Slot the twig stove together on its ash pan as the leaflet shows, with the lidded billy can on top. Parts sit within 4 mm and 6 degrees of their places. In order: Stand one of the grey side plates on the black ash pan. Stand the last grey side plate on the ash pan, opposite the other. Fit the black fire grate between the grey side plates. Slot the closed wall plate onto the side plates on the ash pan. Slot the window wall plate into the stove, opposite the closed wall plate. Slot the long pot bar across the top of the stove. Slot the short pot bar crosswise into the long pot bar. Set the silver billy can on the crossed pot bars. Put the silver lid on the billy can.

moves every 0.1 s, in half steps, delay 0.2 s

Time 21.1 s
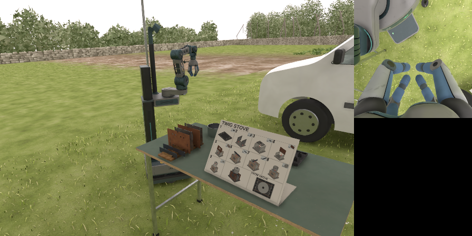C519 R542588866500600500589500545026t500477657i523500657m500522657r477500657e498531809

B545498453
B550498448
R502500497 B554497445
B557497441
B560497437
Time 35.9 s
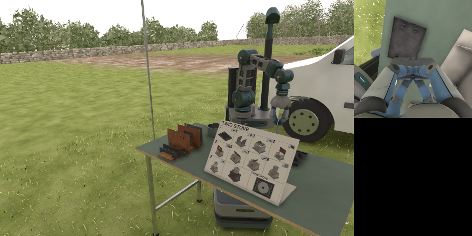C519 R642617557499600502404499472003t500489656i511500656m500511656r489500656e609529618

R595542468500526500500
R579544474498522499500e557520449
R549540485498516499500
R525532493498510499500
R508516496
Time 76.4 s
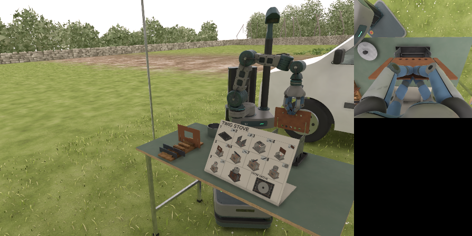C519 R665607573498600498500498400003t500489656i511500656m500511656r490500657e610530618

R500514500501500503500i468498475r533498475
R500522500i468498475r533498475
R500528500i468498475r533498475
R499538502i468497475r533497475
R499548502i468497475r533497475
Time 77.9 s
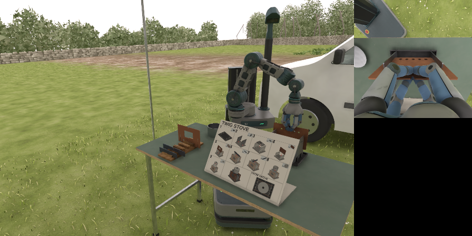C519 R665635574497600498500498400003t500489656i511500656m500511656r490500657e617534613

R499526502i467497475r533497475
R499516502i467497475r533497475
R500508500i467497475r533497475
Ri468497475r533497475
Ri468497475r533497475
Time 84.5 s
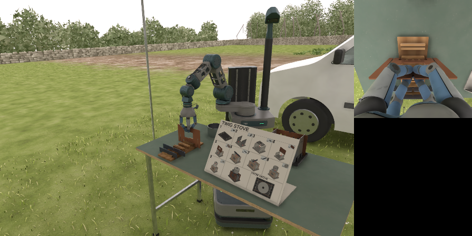C519 R513642612500600500501500400006t500488658i513500658m500513658r487500658e558536650

R500478500t500523485i468500476r533500475
R501460498
R512450494
R527446489
R555448477
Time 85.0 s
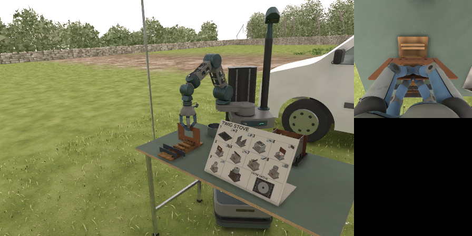C519 R513639612500600500501500400003t500489657i511500656m500511657r489500657e559535651

R581450464
R601454453500500500500
R607458450
R609460452500500500500
R610462450
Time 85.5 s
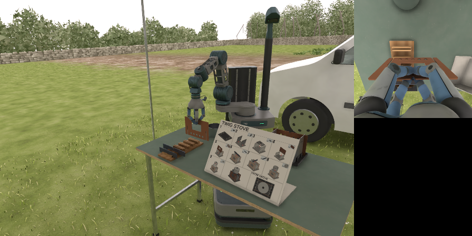C519 R529626604500600500501500400003t500489657i511500656m500511657r489500657e571530654

R613464449
R613466449
R613468449498500499500
R614468448
R614468448
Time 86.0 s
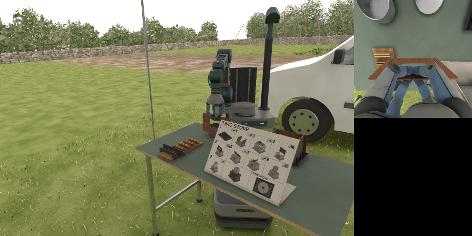C519 R558617591499600500500500400003t500489657i511500656m500511657r489500657e581528656

R614468448500500500500
R613470449
R613472449
R613474449
R614474448498500499500e522502433
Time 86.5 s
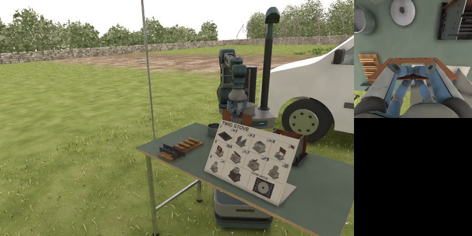C519 R588609578498600499500499400003t500489657i511500656m500511657r489500657e583528648

R614476448
R612480451
R614484448
R614490448
R605500454
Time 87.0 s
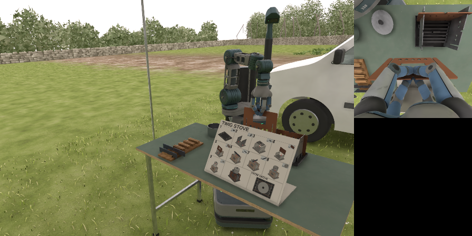C519 R618603564498600499500499400003t500489657i511500656m500511657r489500657e591529631

R588510461
R559520475497500501500
R529524486
R509516497
hold
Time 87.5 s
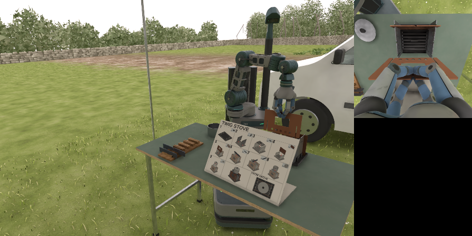C519 R643605553498600499500499400003t500489657i511500656m500511657r489500657e605531614

R500498500
hold
hold
hold
hold
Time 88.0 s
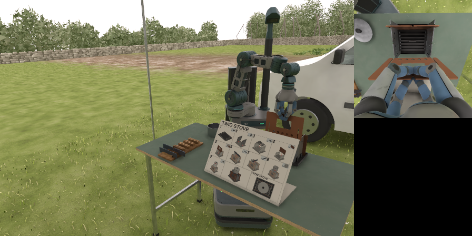C519 R644607552498600498500498400003t500489657i511500656m500511657r489500657e606532613

R498506503500502500500
R497516505499502497500
R498522503
R499526502
R500538500
R500550500m500465473r532500476
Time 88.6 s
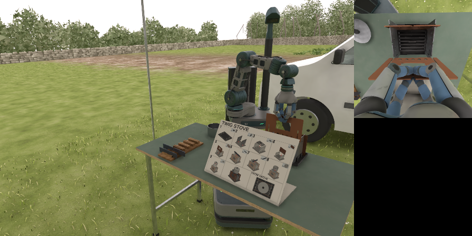C519 R644611552499600498499498400003t500489657i511500656m500511657r489500657e606532613

R499552502
R499550502
R500538500e502514490
R500528500
R499526502
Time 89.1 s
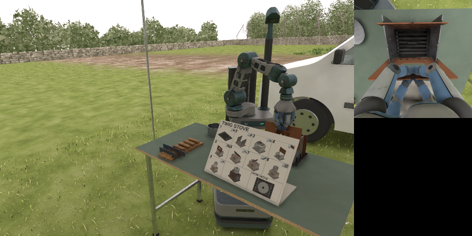C519 R644624552499600498499498400003t500489657i511500656m500511657r489500657e607533610

R500530500
R500540500
R499546502
R500544500
R500538500
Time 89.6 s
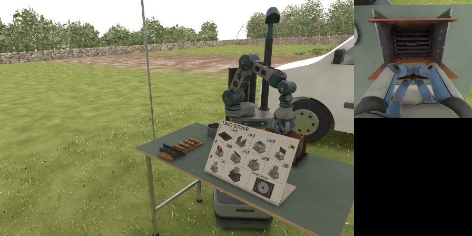C519 R644633552499600498499498400003t500489657i511500656m500511657r489500657e609536608

R500528500
R499518502
R499508502
hold
hold
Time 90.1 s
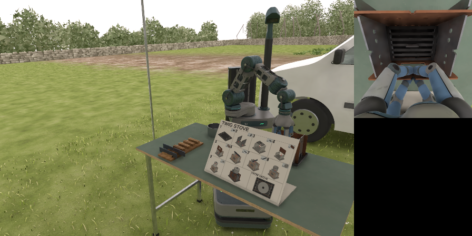C519 R644643552499600498499498400002t500489657i511500656m500511657r489500657e611538604

Rt500512494i483500490m500480488r518500490
Rt500501500i501500500m500501500r501500500
R500502500t500498500i502500500m500502500r498500500
R500500500t500496500i504500500m500504500r496500500
R500486500t500490499i510500499m500510499r490500499
R499466502t500489499i511500500m500511499r489500499
R499448502t500493500i507500501m500508500r492500500
R495444504t500498501i502500501m500503500r497500501
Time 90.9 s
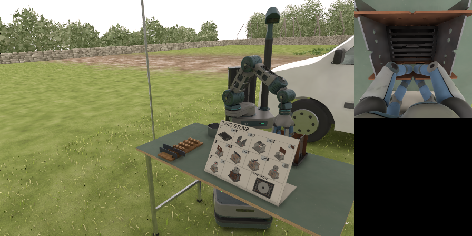C519 R644642552499600498499498400014t500483657i517500657m500516658r484500657e611538605

R478452511r500500501
R455462522m500499500
R425476538
R405490549
R394500555502500501500
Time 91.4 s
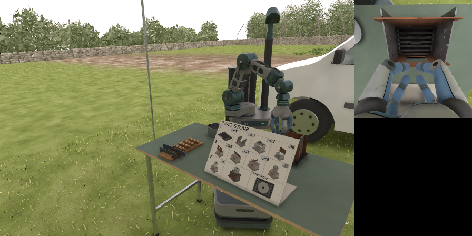C519 R639629555499600497499497400028t500477657i523500657m500523657r477500658e605534612

R391506556
R390510553
R388512549
R386512548
R386512545502500501500
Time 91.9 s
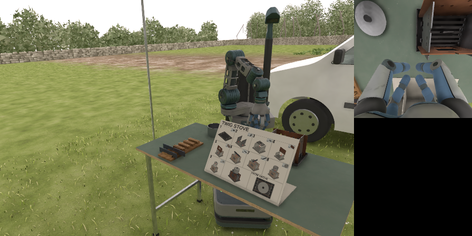C519 R612629569499600498499498400027t500477657i523500657m500523657r477500658e590530630

R384512541
R383514536
R382514533502500501500
R382512530
R379512523502500501500e468508504
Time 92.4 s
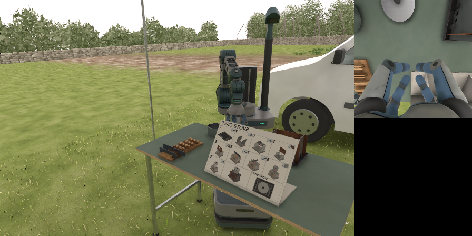C519 R581633580499600498499498400027t500477657i523500657m500523657r477500658e582529643

R379512520
R378512515
R379512509
R379514506
R377512505500500500500
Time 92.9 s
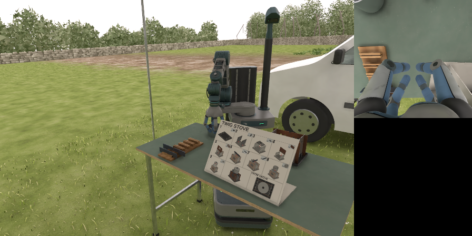C519 R549636587500600499500499400027t500477657i523500657m500523657r477500658e573531643

R376512499
R377512495
R379512492501498503500
R382512491
R390512490e438552474
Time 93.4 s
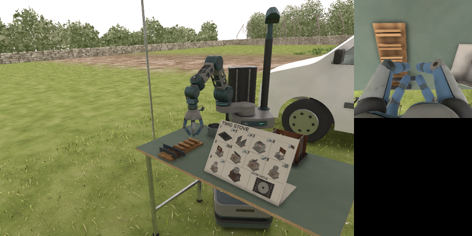C519 R517639588501600500500500400027t500477657i523500657m500523657r477500658e557538635

R405510490
R429506494
R454504492
R477502494
hold
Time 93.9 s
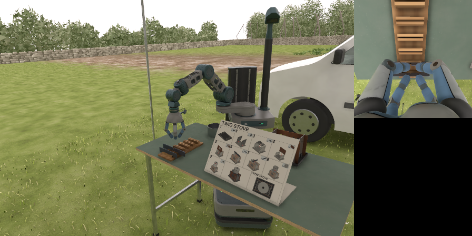C519 R490642587500600500501500400027t500477657i523500657m500523657r477500658e542551628

hold
hold
hold
hold
hold
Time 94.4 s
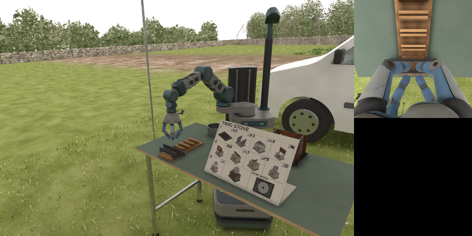C519 R487643586500600500501500400027t500477657i523500657m500523657r477500658e540552627

R501516498
R501536498
R499558497501500498500
R499568497
R501566498
R500554500
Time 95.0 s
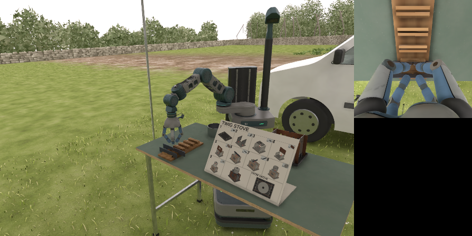C519 R487651585500600500501500400027t500477657i523500657m500523657r477500658e539555626

R500538500
R500528500t500505500i495500500m500496500r505500500
R500516500
R500506500t500505500i495500500m500496500r506500500
Rt500505500i495500500m500495500r506500500
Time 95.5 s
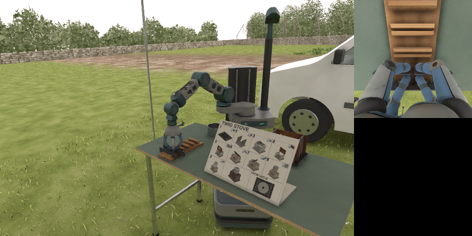C519 R487663585500600500501500400023t500480658i521500657m500521657r479500658e536561623

Rt500505500i495500500r506500500
Rt500505500i495500500m500495500r506500500
R500500500t500505500i495500500m500495500r506500500
Rt500500499i499500500m500495500r500500499
Rt500505497i493500496m500494497r508500496
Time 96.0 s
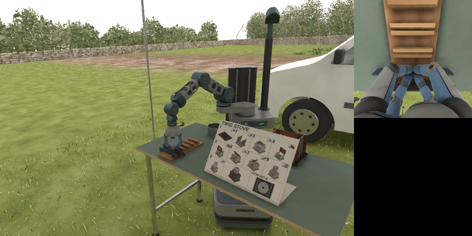C519 R487663585500600500501500400010t500486658i514500658m500515657r486500658e536561623

Rt500515491i479500487m500481488r522500486
Rt500523486i468500477m500470478r533500476
R500496500t500524484i466500474m500468475r536500473
R500484500t500523485i467500475r535500474
R500466500t500522486i468500476m500469477
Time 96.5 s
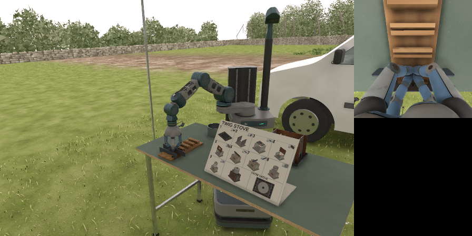C519 R487664585500600500501500400003t500489656i511500656m500511656r489500657e536561623

R500444500r534500475
R500422500
R500400500e521464519
R503384499e522466520
R507376500
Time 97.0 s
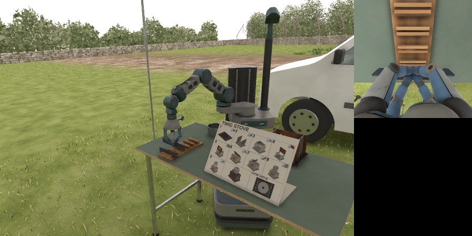C519 R487650585500600500501500400003t500489656i511500656m500511656r489500657e538556625

R513376499
R525378495
R538382495
R557390491
R576402489
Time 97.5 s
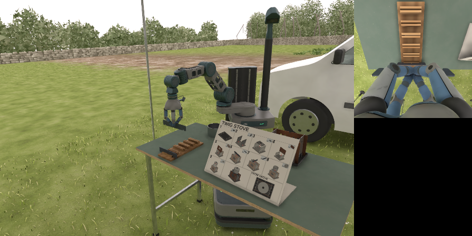C519 R491618585500600500501500400003t500489656i511500656m500511656r489500657e546546629

R594420487
R607438486501500498500e561466525
R618458484e560470529
R622476485e559472531
R626490483
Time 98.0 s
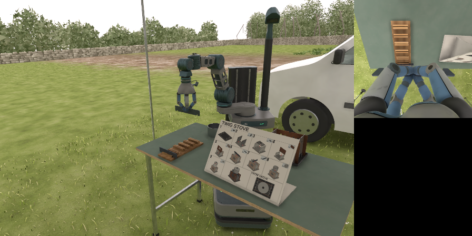C519 R513596582500600500500500400003t500489656i511500656m500511656r489500657e561535634

R627502481501500498500
R625512482
R625518482
R623524483
R623530483
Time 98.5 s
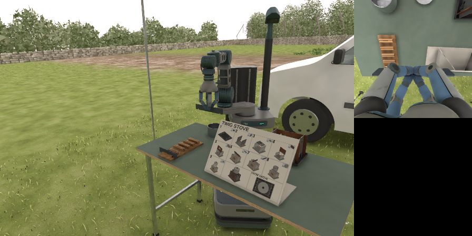C519 R546596577499600500500500400003t500489656i511500656m500511656r489500657e576530642

R623534483
R622538482
R621538484
R621538484
R621538484
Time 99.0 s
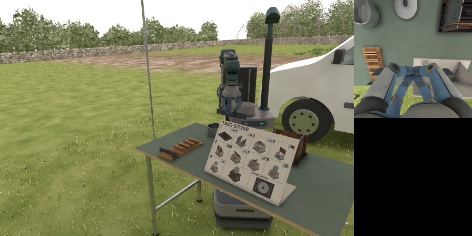C519 R578604573499600501500501400003t500489656i511500656m500511656r489500657e583528644

R621538484
R621538484
R622538485i468499476m500469476r534499474
R621538484i468499476r534499474
R621538484i468499476r534499474e541506438
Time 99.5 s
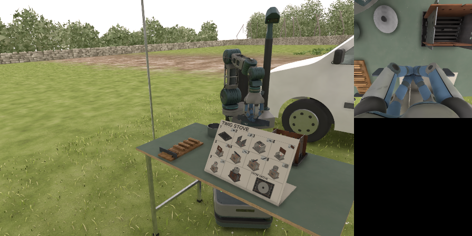C519 R609614569500600501500501400003t500489656i511500656m500511656r489500657e588528636

R621538484i468499476r534499475e547510435
R617536486i468499476r534499475
R608534485499500497500i468499476r534499475
R597530487i468499476r534499475
R570522490i468498476r534498475
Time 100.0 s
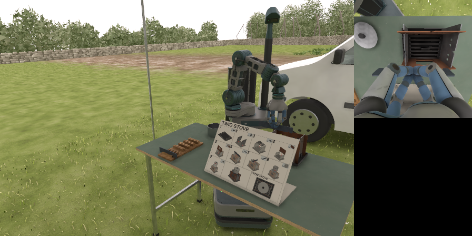C519 R641624565500600501500501400003t500489656i511500656m500511656r489500657e601530619

R545514495i468498476r534498475
R522506496i468498476r534498475
Ri468498476r534498475
Ri468498476r534498475
Ri468498476r534498475
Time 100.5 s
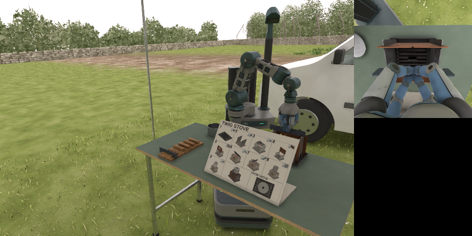C519 R655629563500600501500501400003t500489656i511500656m500511656r489500657e611532611

Ri468498476r534498475
Ri468498476m499468476r534498475
Rt500521487i468498476m499468476r534498475
Ri468498476m499468476r534498475
Ri468498476m499468476r534498475
Ri468498476m499468476r534498475
R500500500i468498476m499468476r534498475
R501508503499502502500i468498476m499468476r534498475
R498516503499502504500i468498476m499468476r534498475
R499520502499500504500i468498476m499468476r534498475
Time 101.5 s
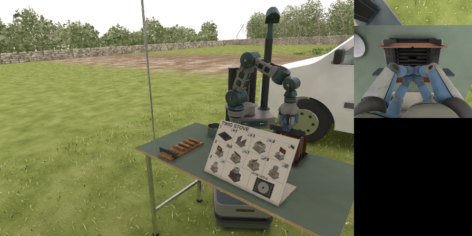C519 R655629563501600501500501400003t500489656i511500656m500511656r489500657e611532611

R500518500i468498476m499468476r534498475
R500516500i468498476m499468476r534498475
R499516502i468498476m499468476r534498475
R500516500i468498476m499468476r534498475
R500516500i468498476m499468476r534498475
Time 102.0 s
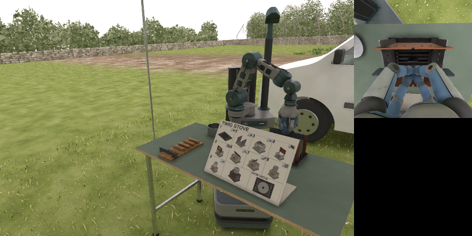C519 R654634563498600500500500400003t500489656i511500656m500511656r489500657e613533610

Ri468498476m499468476r534498475
Ri468498476m499468476r534498475
R500502500i468498476m499468476r534498475
Ri468497476m499468475r534498474
Rt500516491i475498483m499475483r527498482
Rt500506497i491499495m500491495r510499495
R500500500t500499500i501500500m500501500r499500500
Rt500497500i503500500m500503500r497500500
R500498500t500495500i505500500m500504500r495500500
R500484500t500490500i510500500m500510500r489500499
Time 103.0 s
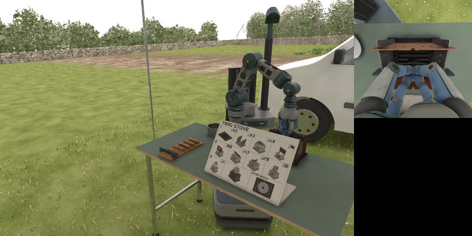C519 R655636563498600500500500400007t500487657i513500657m500513657r487500658e614534609

R500464500t500490500i511500500m500511500r489500499
R497446501t500494501i506500501m500506501r494500500
R494434501t500499501
R479418502r501500501
R461408504i499500500
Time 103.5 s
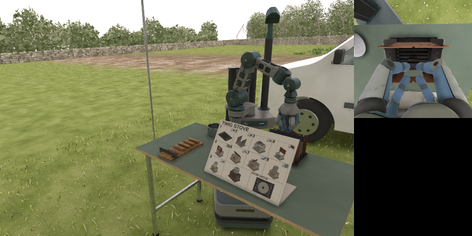C519 R654627563499600500500500400028t500476657i524500657m500523657r476500657e612532611

R432412506
R409426508
R394444509500500500500
R387462512
R383476511
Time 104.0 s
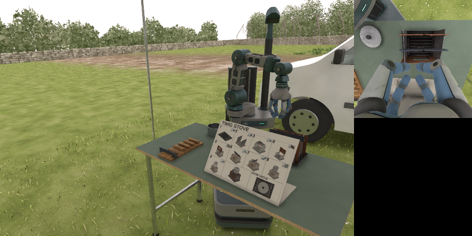C519 R638606565499600500500500400027t500477658i523500658m500523658r477500658e600529622

R380484512
R380490512
R380496512
R380502512
R380506512
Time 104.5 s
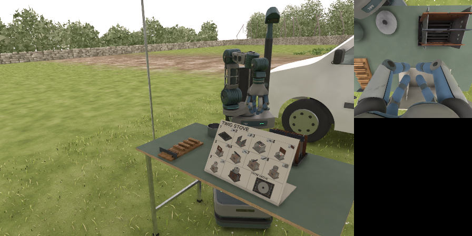C519 R607601568500600500500500400027t500477658i523500658m500523658r477500658e589528636

R380508512
R381510510e478502511
R381512510
R382516513
R383518511
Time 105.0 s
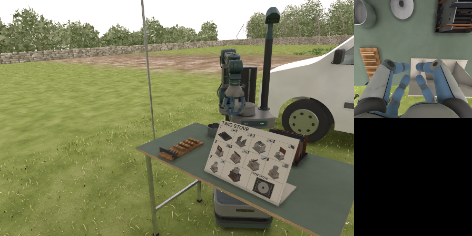C519 R575603571500600500500500400027t500477658i523500658m500523658r477500658e584528642

R383518511
R380520512500500500500
R381522510
R384524509499500502500
R384524509
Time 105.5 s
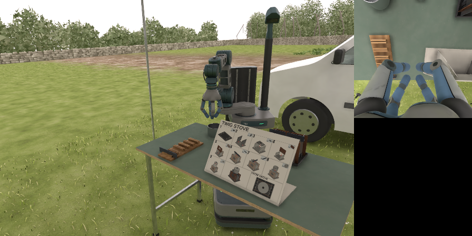C519 R543607575500600500500500400027t500477658i523500658m500523658r477500658e576530639

R383526511
R384530509
R385532508e432538475
R385536508
R387542509499500502500
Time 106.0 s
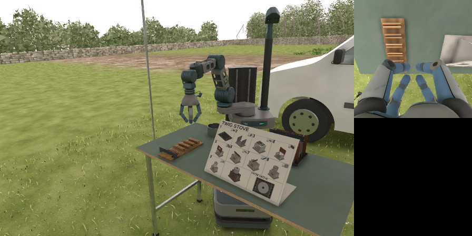C519 R512614578500600500500500400027t500477658i523500658m500523658r477500658e562536632

R391548507
R396556506
R403564506
R422570504
R444572500
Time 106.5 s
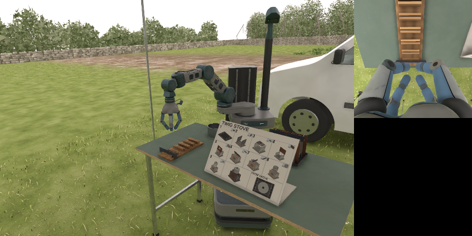C519 R483627581501600500500500400027t500477658i523500658m500523658r477500658e542550625

R470560498
R488544496
R498522496
R501506496500498500500
hold
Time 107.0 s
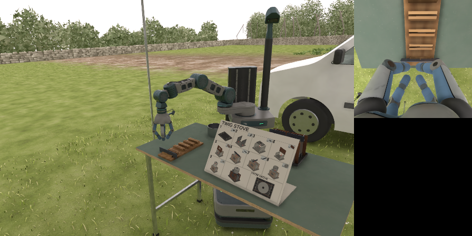C519 R472642582500600500500500400027t500477658i523500658m500523658r477500658e532563621

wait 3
R500500500
hold
hold
R500518500
R500538500
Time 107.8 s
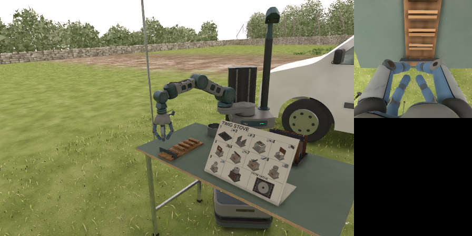C519 R472642582500600500501500400027t500477658i523500658m500523658r477500658e532564620

R502558501
R502566501
R502566501501502503500e491528499
R500554500e493526500
R500540500e494520498
